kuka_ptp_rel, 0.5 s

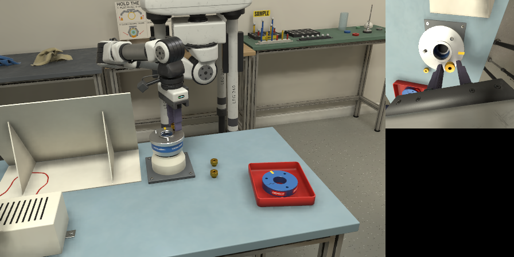R joints 79 105 -72 115 -68 100 108, 628 -130 141, -1 0 -100, -93 -38 0, 31. Torso joints 556. Base. Camera 1557 -156 588, -89 7 -45, 10 99 -4

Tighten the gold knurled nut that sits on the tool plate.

PTP_REL {A1 -0.02, A2 0.07, A3 -0.04, A4 -0.18, A5 0.23, A6 0.06, A7 -59.75}
